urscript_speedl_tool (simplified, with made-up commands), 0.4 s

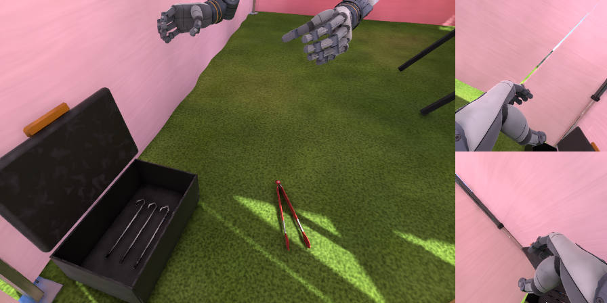R -120 203 680, -10 21 -97, -99 -11 8, 56, tips 15 12 124, 21 82 126, 4 83 125, -12 84 122, -27 82 110. L 140 171 521, -91 30 -28, -22 23 95, 74, tips 15 -2 125, 21 -90 126, 4 -92 125, -12 -91 122, -28 -93 108. Camera 760, 1 67 74, 100 -1 0

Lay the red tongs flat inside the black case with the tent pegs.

right: speedl(in_tool([0.021, -0.072, 0.158, 0.71, -0.05, -0.16]), a=5)
right: rq_move(140)
right: set_thumb([0.000, 0.004, 0.000])
right: set_index([0.000, -0.010, 0.000])
right: set_middle([0.000, -0.009, 0.000])
right: set_ring([0.000, -0.010, 0.000])
right: set_little([0.000, -0.003, 0.001])
left: speedl(in_tool([-0.023, 0.017, 0.040, -0.25, -0.43, 0.35]), a=5)
left: rq_move(82)
left: set_thumb([0.000, 0.014, -0.002])
left: set_index([0.000, -0.009, -0.002])
left: set_middle([0.000, 0.000, 0.000])
left: set_ring([0.000, 0.000, 0.000])
left: set_little([0.000, 0.000, 0.000])
